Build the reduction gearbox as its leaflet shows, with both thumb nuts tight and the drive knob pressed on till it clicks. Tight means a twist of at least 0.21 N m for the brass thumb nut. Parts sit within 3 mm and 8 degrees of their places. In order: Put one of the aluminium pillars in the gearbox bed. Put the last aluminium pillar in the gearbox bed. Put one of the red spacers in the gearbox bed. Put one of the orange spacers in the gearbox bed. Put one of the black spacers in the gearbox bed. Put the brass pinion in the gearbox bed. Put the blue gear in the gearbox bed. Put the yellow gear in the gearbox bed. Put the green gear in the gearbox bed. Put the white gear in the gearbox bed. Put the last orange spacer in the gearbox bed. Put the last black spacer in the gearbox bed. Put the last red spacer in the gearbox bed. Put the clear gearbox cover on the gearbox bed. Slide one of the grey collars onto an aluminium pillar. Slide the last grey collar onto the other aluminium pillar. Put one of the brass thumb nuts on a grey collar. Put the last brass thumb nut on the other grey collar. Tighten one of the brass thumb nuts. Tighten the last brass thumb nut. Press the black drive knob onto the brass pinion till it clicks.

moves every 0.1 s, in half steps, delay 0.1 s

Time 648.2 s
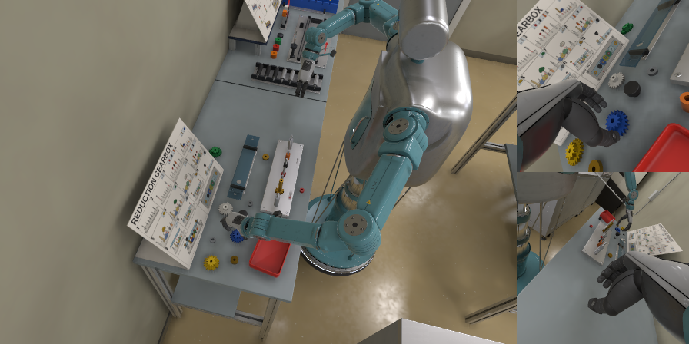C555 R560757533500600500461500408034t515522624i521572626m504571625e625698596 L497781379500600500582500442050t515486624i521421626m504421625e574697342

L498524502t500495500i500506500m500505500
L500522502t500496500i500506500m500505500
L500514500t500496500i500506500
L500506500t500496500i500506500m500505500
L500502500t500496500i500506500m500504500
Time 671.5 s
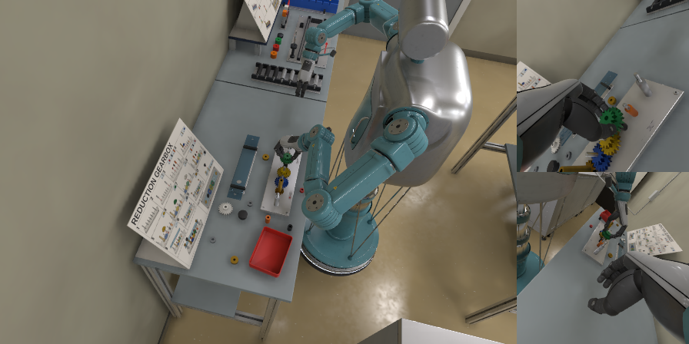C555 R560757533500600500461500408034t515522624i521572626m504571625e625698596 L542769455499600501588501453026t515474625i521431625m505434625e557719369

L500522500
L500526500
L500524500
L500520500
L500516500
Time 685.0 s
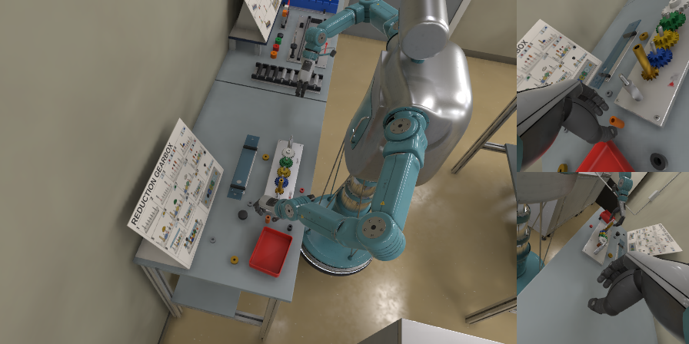C555 R560757533500600500461500408034t515522624i521572626m504571625e625698596 L523778395500600500579500439034t515478624i521429626m504429625e583689336

L498532502t500496500i500506500m500505500
L500528502t500496500i500506500m500505500
L500518500t500496500i500506500m500505500
L500508500t500496500i500506500m500505500
Lt500496500i500506500m500505500
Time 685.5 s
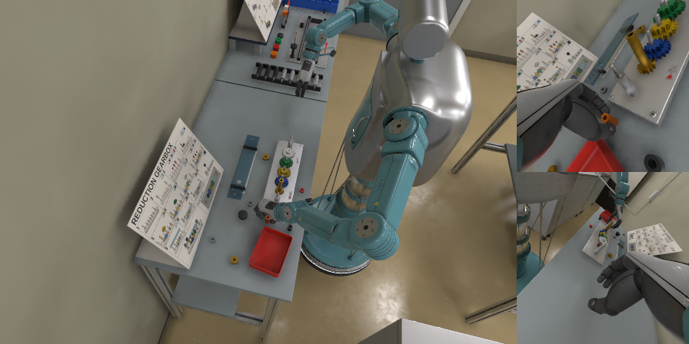C555 R560757533500600500461500408034t515522624i521572626m504571625e625698596 L523785395500600500579500439020t515472624i521438626m504436625e580692338

Lt500496500i500506500m500505500
Lt500496500i500507500m500505500
Lt500501500i500501499m500505500
Lm500506500
Lm500506500
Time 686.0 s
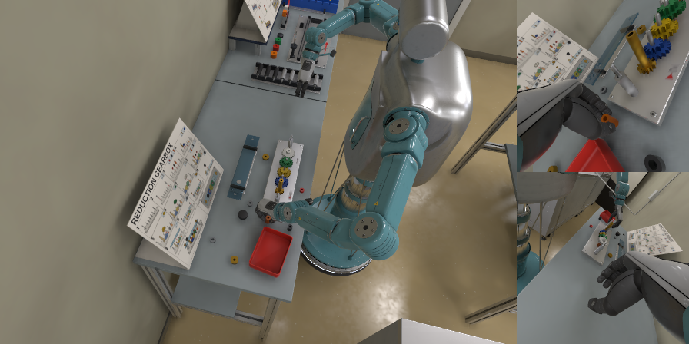C555 R560757533500600500461500408034t515522624i521572626m504571625e625698596 L523785395500600500579500439013t515471625i522443626m504444626e580692338

L500502500t501497499i499503499m500500499
L500498500t501492499i499506499m500500499
L500484502t501491498
L498470509
L490458537500502500500t500494498
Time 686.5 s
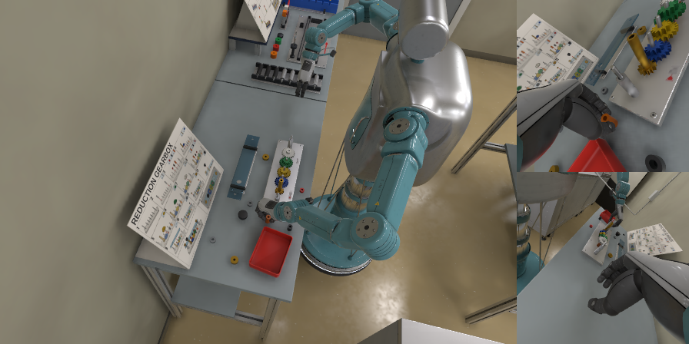C555 R560757533500600500461500408034t515522624i521572626m504571625e625698596 L523783395500600500579500439010t515469624i521443626m504446625e581692338

L484454567500504500500t500494499i500507498m500501499e472500512
L478456587500504500500
L476462595500504500500
L483464598500506500500
L493464596500506500500
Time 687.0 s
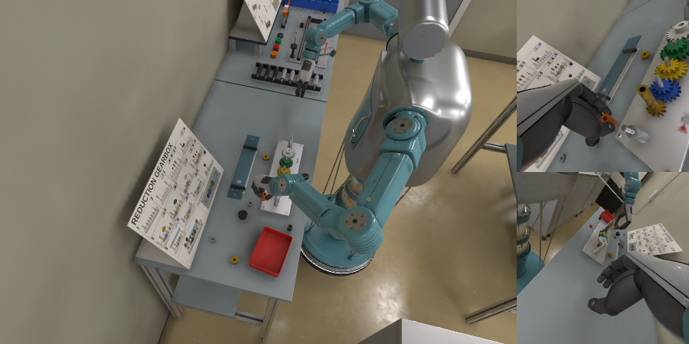C555 R560757533500600500461500408034t515522624i521572626m504571625e625698596 L518772415500600500577500436010t514470625i522443626m504446625e573693342

L521464583500506500500
L555466570
L579470550500504500500t502493498
L585478532t502492498
L563498517502502500500t502491497i499507497e504502499
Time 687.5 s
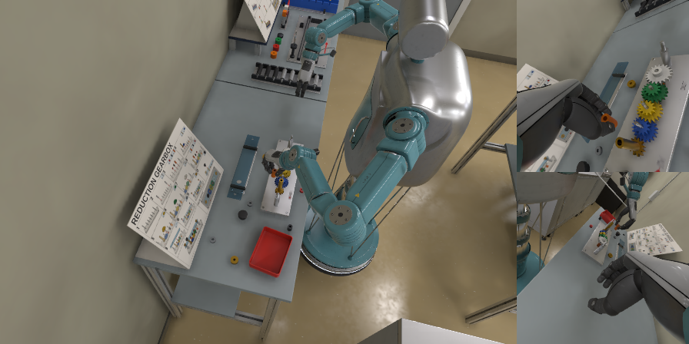C555 R560757533500600500461500408034t515522624i521572626m504571625e625698596 L530763433500600500574500433010t514470625i522443626m504446625e565697348

L535516509m500502500e500506502
L511516504i499508497
L504508501t501494499i499506498m500501500
hold
hold
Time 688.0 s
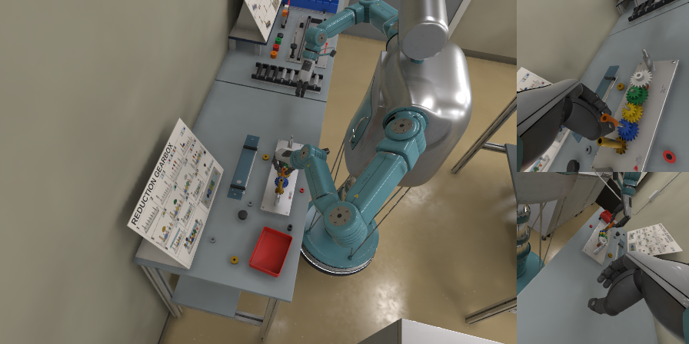C555 R560757533500600500461500408034t515522624i521572626m504571625e625698596 L537765435500600501574500432010t515470624i521443626m504446625e566699348

L500504500504500499500
L498510502508500498500
L500510502
L500508500
L500508498
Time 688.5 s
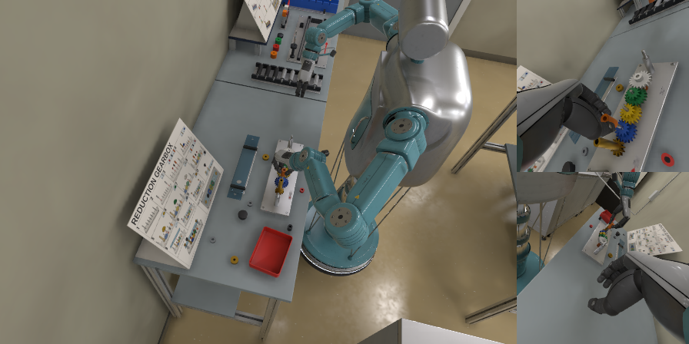C555 R560757533500600500461500408034t515522624i521572626m504571625e625698596 L537766436501600504574502432010t515470624i521443626m504446625e567699347

L500508500
L500508500
L500506500
L500504500
hold
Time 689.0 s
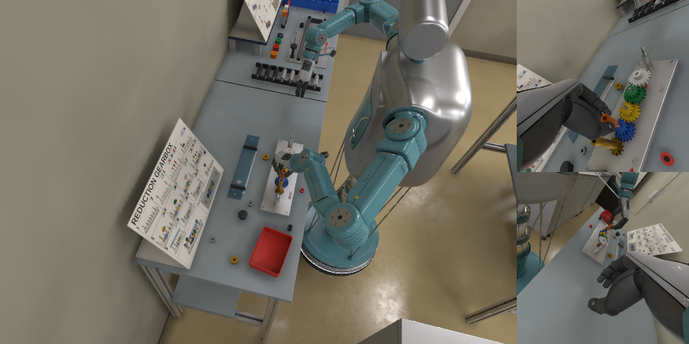C555 R560757533500600500461500408034t515522624i521572626m504571625e625698596 L537768435501600504574502432010t515470624i521443626m504446625e567700348

hold
hold
L500516502
L498532502500500498500
L498534502
L500526500
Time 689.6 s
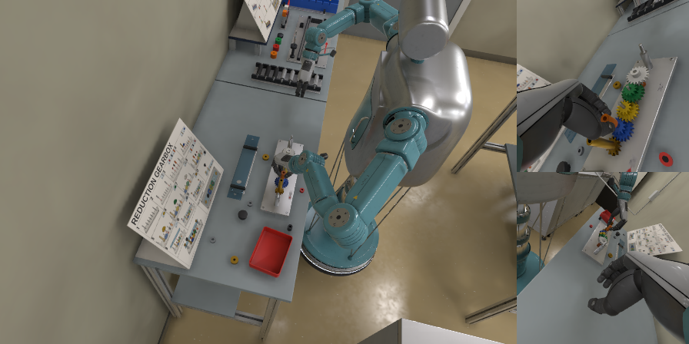C555 R560757533500600500461500408034t515522624i521572626m504571625e625698596 L537772436501600504574502432010t515470624i521443626m504446625e566702348

L500516500
hold
hold
L500500500t500495499i500505499
L500500500500502500500t500498500i500502500
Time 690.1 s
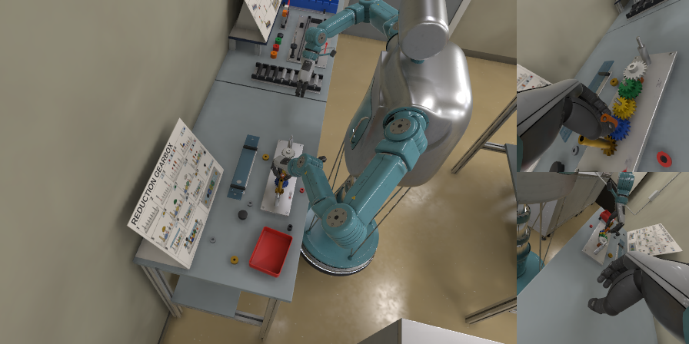C555 R560757533500600500461500408034t515522624i521572626m504571625e625698596 L537775436502600504574501432010t514470625i521443626m504446625e566703349

Lt500501500i500499500m500499500
L500500500t500501500m500498500
L500498500t500502500i500498500m500497500
L500494500t500502500i500497500m500497500
L500482500t501505499i500493499m500493500
L499466496t501509499i500488499m500486500
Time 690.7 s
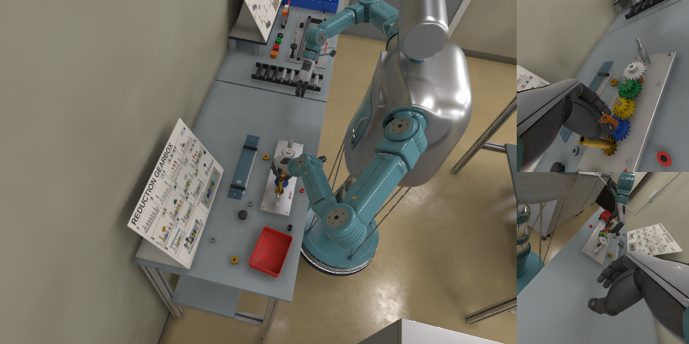C555 R560757533500600500461500408034t515522624i521572626m504571625e625698596 L537775436502600504573501432015t514472625i521441626m504443625e566703349

L502444481t501507500
L505432460500498498500t500503500m500491500
L509446430498496500500t500499500
L512470409496494501500
L516486398496494501500
